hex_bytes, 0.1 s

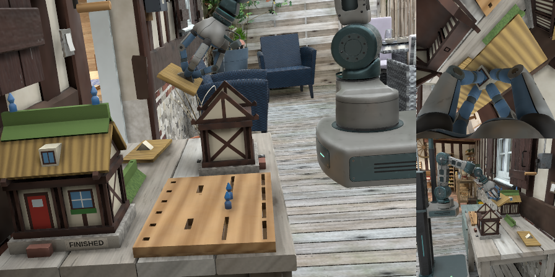R -66 159 1378, -61 79 5, -79 -61 6, 13, tips 0 -18 155, 24 0 158, 0 14 153, -25 0 158. Base. Camera 460, -2 25 97, 100 10 0

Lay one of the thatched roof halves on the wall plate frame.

7C376970A7E081F804FFF80080080080080D80080080080080080D800800800800
